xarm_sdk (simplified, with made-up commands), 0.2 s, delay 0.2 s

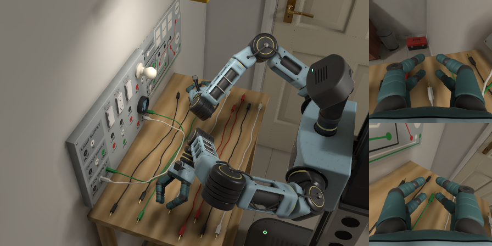R 527 -228 103, 30 -88 -38, -87 -42 27, 19, tips 19 -18 131, 19 18 131, -19 18 131, -19 -16 131. L 465 304 87, 23 84 -50, 97 -23 5, 20, tips 19 18 131, 19 -18 131, -19 -18 131, -19 18 131. Base. Camera 174 963 1169, 23 -66 -71, -94 -33 0
right.set_servo_cartesian([526.9, -227.8, 103.2, 144.8, -62.5, -32.4])
right.set_gripper_position(147)
right.move_thumb(18.6, -17.8, 131.0)
right.move_index(18.6, 17.7, 130.8)
right.move_middle(-18.6, 18.0, 130.9)
right.move_ring(-18.6, -16.4, 130.8)
left.set_servo_cartesian([464.6, 303.7, 86.5, 174.3, -60.1, 81.5])
left.set_gripper_position(153)
left.move_thumb(18.6, 18.2, 131.1)
left.move_index(18.6, -18.2, 131.0)
left.move_middle(-18.6, -18.0, 130.9)
left.move_ring(-18.6, 18.2, 131.1)
base.move(0.0, 0.0, 0.0)

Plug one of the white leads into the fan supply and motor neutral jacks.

right.set_servo_cartesian([516.5, -257.3, 78.3, 172.6, -59.1, -71.7])
right.set_gripper_position(145)
right.move_index(18.6, 17.8, 130.8)
right.move_middle(-18.6, 17.2, 130.7)
right.move_ring(-18.6, -17.4, 130.8)
left.set_servo_cartesian([454.1, 299.3, 42.7, 180.4, -63.0, 87.2])
left.set_gripper_position(151)
left.move_index(18.6, -18.2, 130.9)
left.move_ring(-18.6, 18.3, 131.0)
base.move(0.1, 0.2, 0.0)
